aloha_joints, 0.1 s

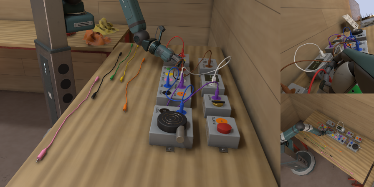R joints 78 59 94 -41 72, 245 -699 77, 70 -54 -46, -61 -79 0, 0, tips 19 37 105, 20 52 108, 7 45 62. Torso joints 681. Base. Camera -562 -1430 481, 54 70 -46, 79 -61 0
[1.363, 1.027, 1.640, -0.719, 1.263, 0.00, 0.019, 0.037, 0.105, 0.020, 0.052, 0.108, 0.007, 0.045, 0.062, 0.681, 0.000, 0.000, 0.000]

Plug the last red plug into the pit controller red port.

[1.362, 1.025, 1.645, -0.716, 1.264, 0.00, 0.019, 0.046, 0.100, 0.021, 0.043, 0.102, 0.007, 0.045, 0.065, 0.681, 0.000, 0.000, 0.000]
